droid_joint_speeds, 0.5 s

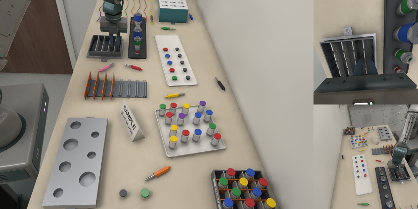R joints -44 40 3 88 -2 52 -32, 457 416 27, 0 1 -100, 98 -18 0, 16. Torso joints 477. Camera 404 -495 587, 20 66 -72, 97 -22 7

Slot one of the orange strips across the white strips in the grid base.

[0.08, -0.29, 0.02, 0.27, 0.01, 0.01, -0.06, 0.86, 0.000]
